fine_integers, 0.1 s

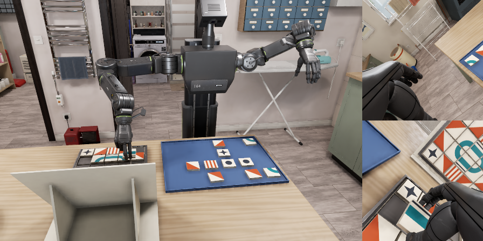R 502 -401 928, -8 1 -100, 100 -1 -8, 46, tips 13 10 104, 20 68 105, 5 68 105, -8 35 48, -18 34 43. L 417 323 1187, 0 0 -100, -100 -1 0, 81, tips 13 10 103, 18 -89 104, 3 -90 105, -11 -90 102, -24 -88 86. Base. Camera 1355 -296 1475, -89 11 -44, 12 99 0
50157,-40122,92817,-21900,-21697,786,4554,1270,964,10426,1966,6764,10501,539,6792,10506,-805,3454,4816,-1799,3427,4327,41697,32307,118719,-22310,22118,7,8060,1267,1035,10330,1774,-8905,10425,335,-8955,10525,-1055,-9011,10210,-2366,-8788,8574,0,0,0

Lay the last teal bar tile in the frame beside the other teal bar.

51319,-46278,92239,-21578,-21563,1273,3076,1343,2211,10275,1906,6105,10426,522,6240,10417,-812,3449,4825,-1793,3506,4248,41693,32311,118717,-22316,22121,8,8060,1266,1035,10330,1775,-8905,10425,335,-8954,10525,-1056,-9011,10210,-2367,-8788,8574,-2,4,-2
